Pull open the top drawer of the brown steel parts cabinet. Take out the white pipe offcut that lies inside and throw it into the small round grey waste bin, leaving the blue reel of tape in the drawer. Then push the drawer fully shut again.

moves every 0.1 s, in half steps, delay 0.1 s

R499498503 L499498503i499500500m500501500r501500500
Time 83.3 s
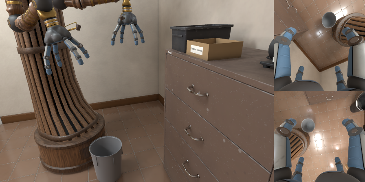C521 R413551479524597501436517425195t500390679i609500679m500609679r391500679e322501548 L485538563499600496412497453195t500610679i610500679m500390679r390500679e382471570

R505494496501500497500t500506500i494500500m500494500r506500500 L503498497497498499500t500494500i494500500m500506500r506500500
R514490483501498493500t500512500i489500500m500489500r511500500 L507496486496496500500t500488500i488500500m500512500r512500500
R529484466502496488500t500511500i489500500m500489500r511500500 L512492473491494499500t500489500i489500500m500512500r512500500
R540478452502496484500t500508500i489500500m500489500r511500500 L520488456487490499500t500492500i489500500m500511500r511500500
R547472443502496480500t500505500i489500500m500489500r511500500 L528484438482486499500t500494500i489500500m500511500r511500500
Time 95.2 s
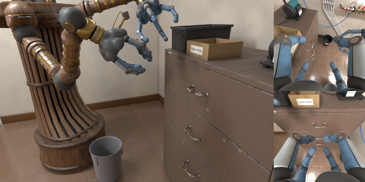C521 R504543427580557520477558422047t500466679i533500678m500533678r467500679e404572477 L526516469534562429459442430130t500575679i574500679m500426679r426500679e402497536

R500500504e507508495 Le510514502
Re505504496 L499500503
hold
hold
hold
R499500503
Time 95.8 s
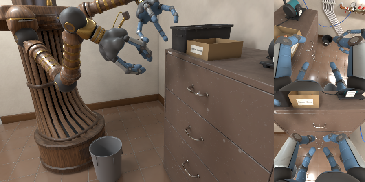C521 R504543427580557520477558422047t500466679i533500678m500533678r467500679e405574476 L526516469533562429459441430130t500575679i574500679m500426679r426500679e403499537

hold
hold
R513508505
R528520510
R546532515
R558540519
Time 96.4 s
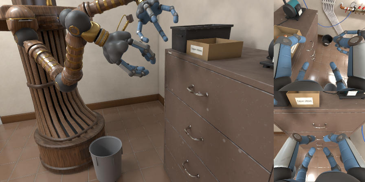C521 R508546428579557520478558422047t500466679i533500678m500533678r467500679e406574477 L526516469534562429459441430130t500575679i574500679m500426679r426500679e403499537

R565544520
R567546519
R570546520
R570546520497500499500
R567546519
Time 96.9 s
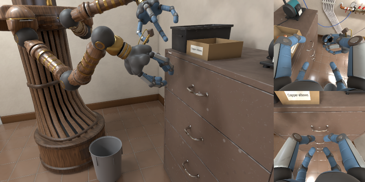C521 R527560432579558520478558422047t500466679i533500678m500533678r467500679e410574482 L526516468533562429459441430130t500575679i574500679m500426679r426500679e403499537

R567546519
R567546519
R565544520
R561540520
R555536516
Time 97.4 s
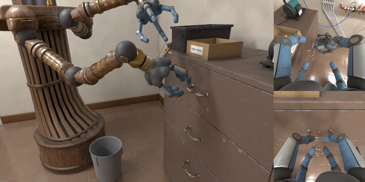C521 R546573437579558521478558421047t500466679i533500678m500533678r467500679e415570485 L526516469534562429459441430130t500575679i574500679m500426679r426500679e403499537

R545530513
R536524513
R531520511
R526514510
R514508507
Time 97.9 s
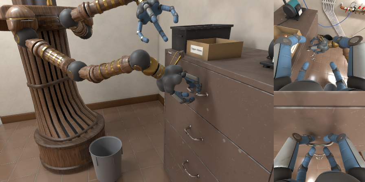C521 R558581440579558520478558421047t500466679i533500678m500533678r467500679e419563487 L526516469534562429459441430130t500575679i574500679m500426679r426500679e403499537

hold
hold
hold
Rt500503500i498500500m500498500r502500500
Rt500505500i496500500m500496500r504500500
Rt500505500r504500500
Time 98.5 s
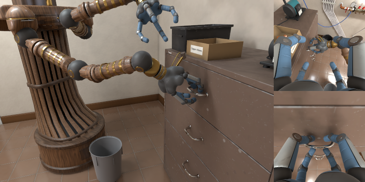C521 R559582440579558520478558421046t500467679i533500679m500533678r467500679e420562487 L526516469533562429459441430130t500575679i574500679m500426679r426500679e403499537

Rt500505500i496500500m500496500r505500500
Rt500505500i496500500m500496500r505500500
Rt500505500i496500500m500496500r505500500
Rt500505500i496500500m500496500r505500500
Rt500505500i495500500m500496500r505500500
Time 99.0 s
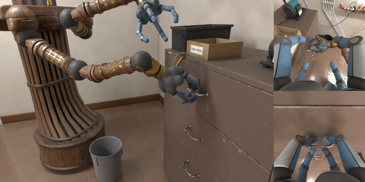C521 R559582440579558520478558421032t500476679i527500679m500527679r474500679e420562487 L526516469533562429459441430130t500575679i574500679m500426679r426500679e403499537

Rt500505500i495500500m500495500r505500500
Rt500505500i495500500m500495500r505500500
Rt500505500i495500500m500495500r505500500
Rt500506500i495500500m500495500r505500500
Rt500506500i495500500m500495500r506500500
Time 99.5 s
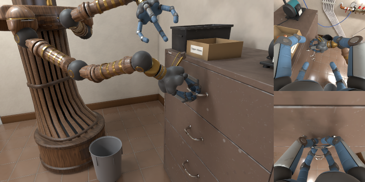C521 R559582440579558520478558421017t500483679i520500679m500521679r481500679e420562487 L526516469533562429459441430130t500575679i574500679m500426679r426500679e403499537

Rt500506500i495500500m500495500r506500500
Rt500500499i495500500m500495500r506500500
Ri494500500m500494500r506500500
Ri494500500m500494500r507500499
R492498501i494500500m500494500
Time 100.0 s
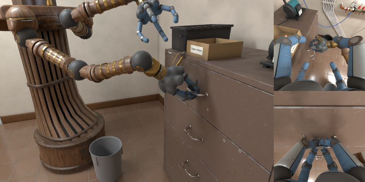C521 R559582440579558520478558421007t500487679i513500679m500514679r488500680e420562487 L526516469534562429459441430130t500575679i574500679m500426679r426500679e403499537

R487496501i495500499m500495499r504500498
R482498499t500510494i485501490m500485490r516501490
R472498497t500520488i471502479m500473480r529501480
R455498491t500529480i461503467m499463468r540501467
R437498486i463502470m499464471r538501469 L497496503
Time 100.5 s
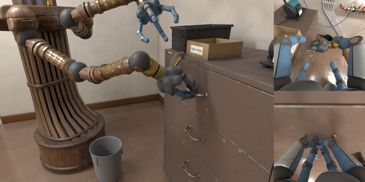C521 R557582440580557520478557421004t500486679i510498679m501509679r491499679e419565488 L527516469534562429459441430130t500575679i574500679m500426679r426500679e403499537

R417498479t500526482 L494494502
R411496475 L496496502
R412496477 L502498504
R412496477t500497501i498500501m498502501r499501500
R409496476t500507496i488500493m498488493r514501492 L501500506
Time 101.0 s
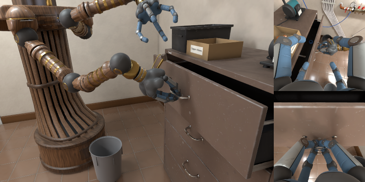C521 R536583435580557519478557421000t500488678i508500677m502508677r493499678e409581488 L526516468533562429459442430130t500575679i574500679m500426679r426500679e402499537

R407496477t500518489i474501481m498473481r528501480e458538483 L497498503
R407496477t500526482i464502470m498463471r539501469
R407496477
R407496477m498464471
R407496477
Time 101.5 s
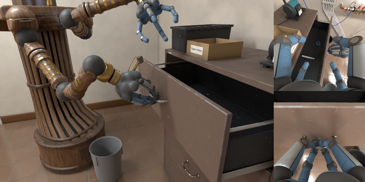C521 R512582429580557519478557421001t500488678i508499678m502509678r493499678e398592486 L526516468533562429459441430130t500575679i574500679m500426679r426500679e403499537

R407496477
R407496477
R415496480
R425496482
R442496486
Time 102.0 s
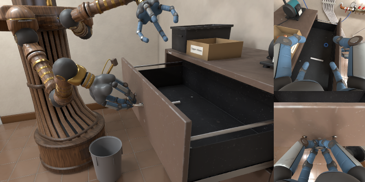C521 R488582423580557519478557421001t500488678i508499678m502509678r493499678e388599484 L526516468533562429459441430130t500575679i574500679m500426679r426500679e403499537

R457496490
R472496495
R479496496
hold
hold
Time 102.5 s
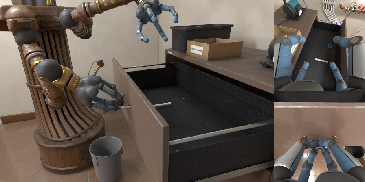C521 R478582420580557520478558421001t500488678i508499678m502509678r493499678e384601483 L526516469533562429459441430130t500575679i574500679m500426679r426500679e403499537

L499498503
hold
L499500503t500497500i497500500m500503500r503500500
L496510500503502501500t500492500i491500500m500509500r509500500
L492524497509504501500t500488500i488500500m500512500r512500500
L490544491516504502500t500488500i488500500m500512500r512500500
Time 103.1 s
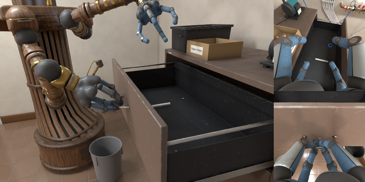C521 R477582420579557520478558421001t500488678i508499678m502509678r493499678e384601483 L526518468533563430459443429119t500570679i569500679m500431679r431500679e403500537

L486560487522506506500t500488500i488500500m500512500r512500500
L482576484525508507500t500488500i488500500m500512500r512500500e525528498
L481584482529508507500t500488500i488500500m500512500r512500500e526534500
L479588481531508506500t500487500i488500500m500512500r512500500e532536499
L480590478531508506500t500489500i488500500m500512500r512500500e538536501
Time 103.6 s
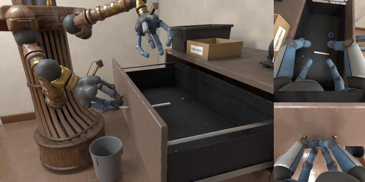C521 R477582420579558520478558421001t500488678i508499678m502509678r493499678e384601483 L521539464525580445456459420081t500550679i551500679m500449679r449500679e407507536

L480588478530508509500t500494500i495500500m500505500r505500500
L479588481530510509500t500497500i495500500m500505500r505500500
L481586482529510507500t500494498i492500498m500508498r508500498
L481582480527508506500t500499500i498500500m500502500r502500500
L482570484522506506500t500501500
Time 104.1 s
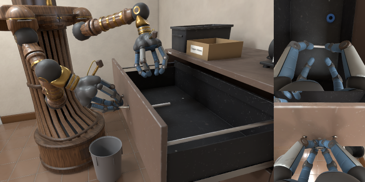C521 R477582420579558520478558421001t500488678i508499678m502509678r493499678e384601483 L516564458515594470451480415058t500538678i539500678m500461678r461500678e418516537

L486552488518506506500m500498501r498500501
L491532495512504503500
L494518501505502502500
L494508502
hold
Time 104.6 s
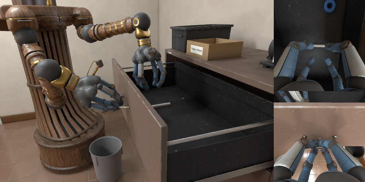C521 R477582420579558520478558421001t500488678i508499678m502509678r493499678e384601483 L513576455511598482449490415062t500541679i541500679m500459679r459500679e430520540

L499496503500500500500
hold
hold
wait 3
L497496503
hold
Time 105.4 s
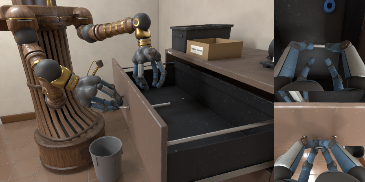C521 R477582420579558520478558421001t500488678i508499678m502509678r493499678e384601483 L513576455511598482449490415062t500541679i541500679m500459679r459500679e430520541

hold
hold
L498514505
L500534504
L499552503
L502562504e509530507
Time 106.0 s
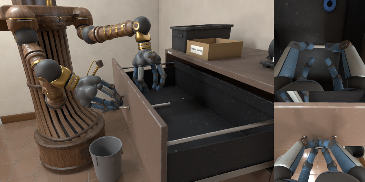C521 R477582420579558520478558421001t500488678i508499678m502509678r493499678e384601483 L513581455511598482449490415062t500541679i541500679m500459679r459500679e430522541

L500566504e511532506
L500560504499500498500e512530503
L500554504
L499544503
L499534503
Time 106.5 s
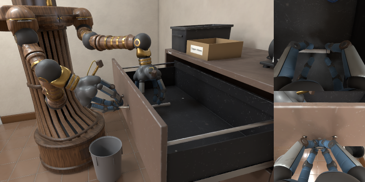C521 R477582420579558520478558421001t500488678i508499678m502509678r493499678e384601483 L513598455511598482449490415062t500541679i541500679m500459679r459500679e429530541

L498526505
L500516504
L501514502r496500503
L501514502r495499503
hold
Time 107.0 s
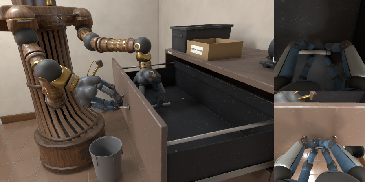C521 R477582420579557520478558421001t500488677i508499678m502509678r493499678e384601483 L513602455511598483449491415061t500541679i541500679m501460678r463501676e431533541

Lt500498500i497500500m499502500r497499503
Lt500495500i495500500m499504500r500499502
hold
Lt500495500i495500500m499504501
Lt500495500i495500500r499499503
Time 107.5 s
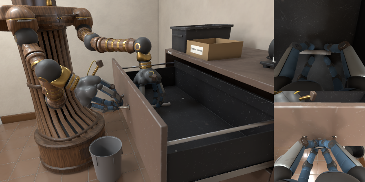C521 R477582420579557520478558421001t500488678i508499678m502509678r493499678e384601483 L513602455511598483449491415053t500536679i536500679m500464678r466501676e431533542

Lt500495500i495500500m500503501r499499503
Lt500495500i495500500m500504501r499499503
Lt500495500i495500500m500504501r500499503
Lt500495500i495500500m499504501r500499503
Lt500495500i495500500m499504500r500499502
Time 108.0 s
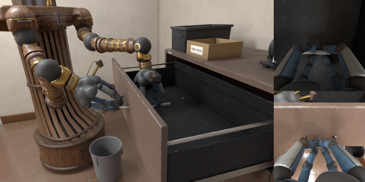C521 R477582420579558520478558421001t500488678i508499678m502509678r493499678e384601483 L513602455511598483449491415039t500528679i529500679m501470678r470501677e431533541

Lt500495500i495500500m499504500r501499502
Lt500495500i495500500m499504501r500499502
Lt500495500i494500500m499503501r500499503
Lt500495500i494500500m499503501r500499503
Lt500497500i494500500m499504501r501499502
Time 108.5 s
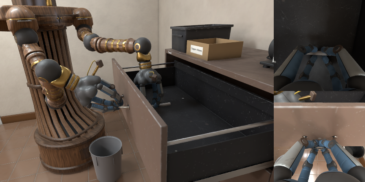C521 R477582420579558520478558421001t500488678i508499678m502509678r493499678e384601483 L513602455512598483449491415025t500521679i522500679m501476678r475501677e431533541

Lt500501500i494500500m499501501r495499502
Lt500496498i495500497m499503498r500499500
Lt500493496i493500495m500505496r504500498
L496508502i494499495m500505497
L497492503497502499500t500495498
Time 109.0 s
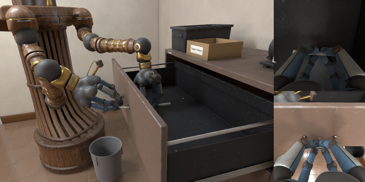C521 R477582420579558520478558421001t500488678i508499678m502509678r493499678e384601483 L513602455512598482449491415021t500518678i517501678m500478677r477500676e430533541

L497474503497502497500i497498498m500505498
L496450506494500496500m501505498r504501499
L496430511491500495500t500498499i499498500r504502498
L494422522491500493500
L494422537491500493500r505502498e442478486
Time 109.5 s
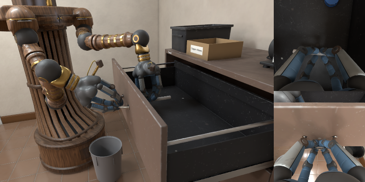C521 R477582420579558520478558421001t500488678i508499678m502509678r493499678e384601483 L513591456514596477448487416017t500516678i516501677m499480677r478500677e423531538

L492420551490500491500t500497498i496497498m501505497e435474485
L489418561492498491500t499496498m501506497r506502497
L487420566492498491500i495497498m501507497r507502497
L489420566492500491500t499496498
L491420565492500492500t499496498m502507497r507503497
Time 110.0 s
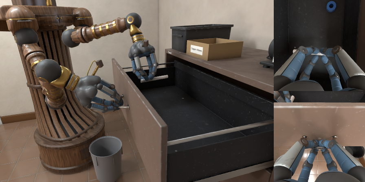C521 R477582420579557520478558421001t500488678i508499678m502509678r493499678e384601483 L511569471523591466447483417017t500516678i515501677m499480677r478500676e402525535

L491424565492500492500t499496498e469472498
L493432560492498492500t499496498
L493442549495498493500
L495458533497500497500
L497472523499500498500t499496498i496496498m503507497
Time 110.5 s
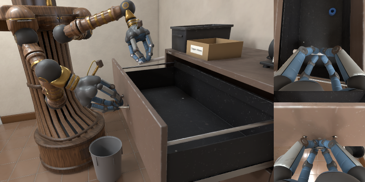C521 R477582420579557520478558421001t500488678i508499678m502509678r493499678e384601483 L509550486529587460446480418016t500516678i515501678m499480677r479500676e391519534

L498488512499500498500t499497498i498496498m503505497r505503497
L498496505t499499499i499497499m503504498r503503498
Lt499499499
Lt499498499
Lt499498499m503503498
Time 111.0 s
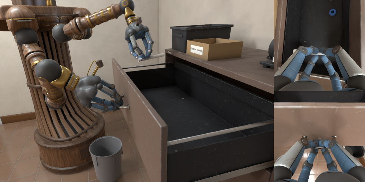C521 R477582420579558520478558421001t500488678i508499678m502509678r493499678e384601483 L509548487530586459446480419017t500517678i516501677m499480677r478500676e389518534

hold
L501498502
hold
hold
hold
L497498523497502503500
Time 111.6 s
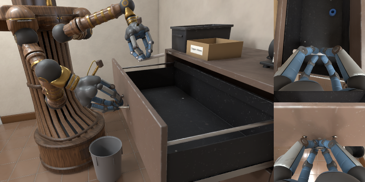C521 R477582420579558520478558421001t500488678i508499678m502509678r493499678e384601483 L509548487530586459446480418017t500517678i516501677m499480677r478500676e390518534

L493498544492504508500t499498499m504504498
L491498569487506510500e507476501
L489498590484508513500t499497498i497496498m504505497r505503497
L488498603481508517500t499496498i496496498m504506497r506504497
L486500610480510519500t499496498i495496498m504507497r507504497
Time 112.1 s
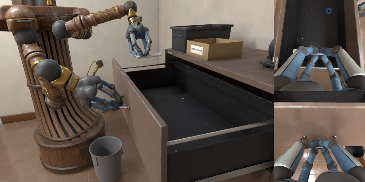C521 R477582420579557520478558421001t500488678i508499678m502509678r493499678e384601483 L507548504520583448444466424017t500516677i516501677m499480677r479500676e390513535

L486500615480510519500t499496499e557436510
L485500613480510519500t499496499i495495498e563408519
L482506610481510521500t499496498e574390531
L478516610483510520500t499496497m505507496r507504496e583392541
L466530599483510520500t499497498e582434534
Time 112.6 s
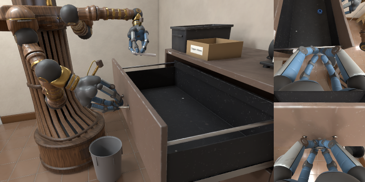C521 R478582420579557520478558421001t500488678i508499678m502509678r493499678e384601483 L502549533501573431446442439016t500516678i516500678m499480677r479500676e404493539

L456546586485510520500t499497498e578462530
L449564563490508517500t499497498e562480523
L443576540494506516500t499497498e540510507
L441586514498504512500t499497498e517532493
L440590497502502510500t499497498e505514496
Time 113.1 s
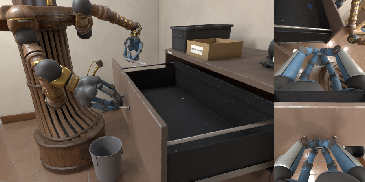C521 R478583420579558520478558421001t500488678i508499678m502509678r493499678e384601483 L488566550486563423453428450017t500516677i516500678m499480677r479500676e421483545

L441590488503500507500t499497498e496512495
L442588486503500507500t499497499e487534484
L441588484503500507500t499497499e479552476
L443588483502498506500t499497499m506507496e477552477
L443588483502498506500t499497498i495495497e479552481
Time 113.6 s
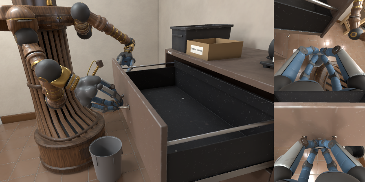C521 R478583420579558520478558421001t500488678i508499678m502509678r493499678e384601483 L472591546481563424458425448017t500516677i516500678m499480677r479500676e419491542

L443588483502500506500t499497498e479554481
L441588484504500505500t499497498e476554484
L443586483502500506500t499497499
L443586483502498506500t499497499
L443588483502498506500t499497499e466568486
